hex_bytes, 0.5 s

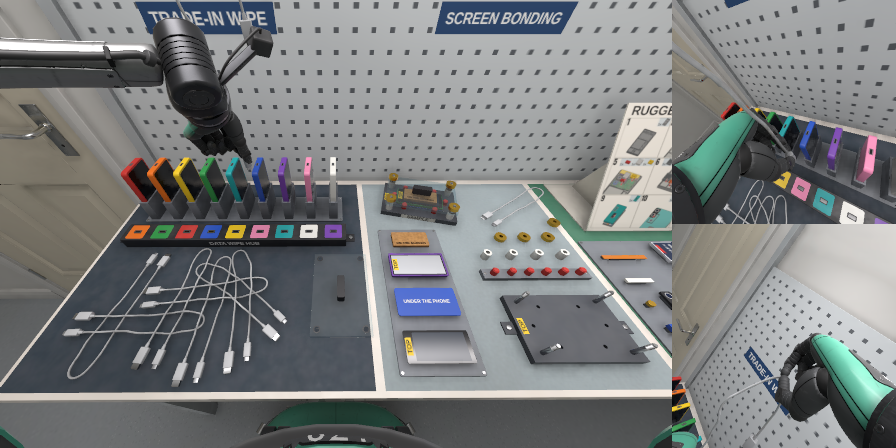R -158 -52 431, -38 82 43, -54 -57 62, 0, tips 17 40 107, 19 53 108, 6 45 65, -10 42 57, -22 41 52. L -180 264 417, 20 96 21, 72 0 -69, 0, tips 15 -37 125, 16 -57 126, 6 -43 75, -10 -40 66, -22 -39 60. Base. Head 0 43. Camera 488, 0 74 67, 100 0 0

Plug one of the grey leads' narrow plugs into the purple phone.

800800800800800800FF3800800800800800800800800800800800800800800800800800800800800800FFF80A7857D78168847D68017FE7B68028047B780E8007C3800800800800800
